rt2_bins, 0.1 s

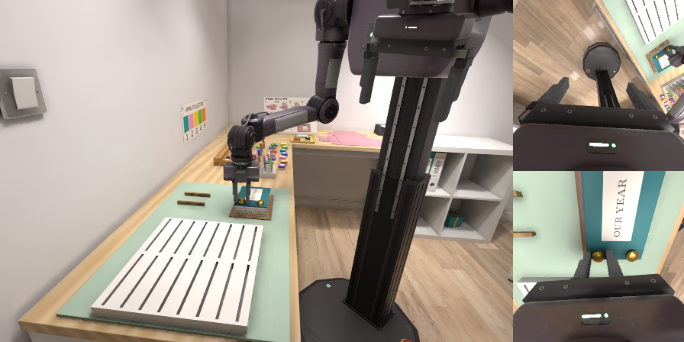R 386 -278 66, -1 -1 -100, -76 65 0, 28. L 397 162 421, -15 -10 -98, -1 -99 10, 110. Base. Camera 839 348 465, -59 -72 -36, -78 63 3

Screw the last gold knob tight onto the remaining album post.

0 128 128 128 128 128 173 189 128 128 128 128 128 128 0 128 128 128
